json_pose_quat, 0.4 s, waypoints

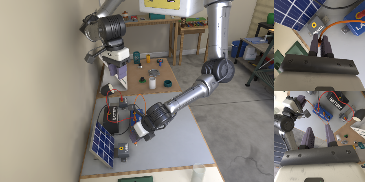R 492 86 364, 0 0 -100, 0 -100 0, 32. L 527 181 97, 29 -50 -81, -92 8 -38, 11. Base. Camera 889 556 697, -60 -57 -57, -66 75 -6
{"right": {"position": [0.492, 0.086, 0.364], "rotation": [0.000, -1.000, 0.000, 0.002], "gripper": 0.032}, "left": {"position": [0.527, 0.181, 0.097], "rotation": [0.050, 0.609, -0.732, 0.301], "gripper": 0.011}, "base": [0.000, 0.000, 0.000]}

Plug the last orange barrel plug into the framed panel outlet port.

{"left": {"position": [0.548, 0.155, 0.105], "rotation": [0.132, 0.702, -0.531, 0.456], "gripper": 0.000}}
